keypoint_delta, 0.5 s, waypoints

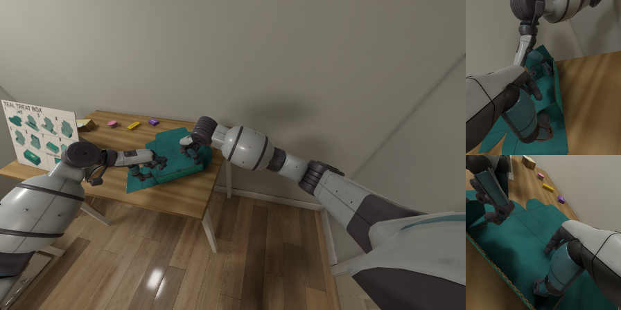R -204 565 523, -3 100 -2, -67 -1 74, 45, tips 21 13 153, 21 102 155, 8 54 93. L -337 541 420, 16 98 14, -78 21 -60, 20, tips 24 -30 134, 25 -86 135, 8 -54 93. Base. Head -24 46. Camera 587, 0 72 70, 100 0 0

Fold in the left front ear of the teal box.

R498524503511497488500502500t497498499i501513499m500500499 L546499515509499496513501469t500500500i499499500m499500500 B500500501 E501500
